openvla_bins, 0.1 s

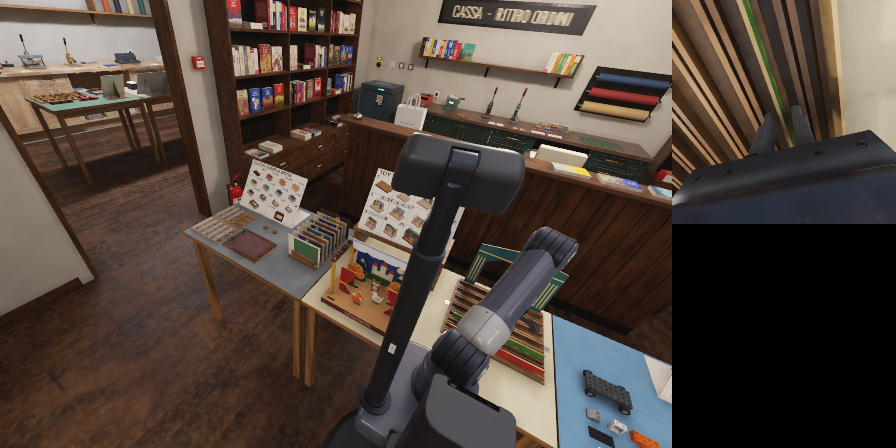R 637 439 1118, -9 81 58, -52 46 -72, 24. Base. Camera 972, 9 -81 -58

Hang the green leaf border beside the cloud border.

128 128 128 128 128 128 0 128 128 128
